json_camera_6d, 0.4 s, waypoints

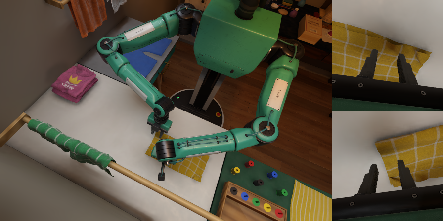R -48 121 886, -17 66 73, 89 43 -17, 36. L -10 231 824, -4 39 92, -95 -31 9, 36. Base. Camera 1664, 9 -49 -87
{"right": {"position": [-0.048, 0.121, 0.886], "rotation": [0.426, -0.623, 0.656, 0.888, 0.427, -0.171], "gripper": 0.036}, "left": {"position": [-0.010, 0.231, 0.824], "rotation": [-0.322, 0.867, -0.380, -0.946, -0.310, 0.094], "gripper": 0.036}, "base": [0.000, 0.000, 0.000]}

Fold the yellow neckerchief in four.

{"right": {"position": [-0.031, 0.126, 0.898], "rotation": [0.378, -0.639, 0.670, 0.908, 0.397, -0.133], "gripper": 0.036}, "left": {"position": [-0.071, 0.202, 0.851], "rotation": [-0.430, 0.837, -0.339, -0.903, -0.409, 0.135], "gripper": 0.036}, "base": [0.000, 0.000, 0.000]}
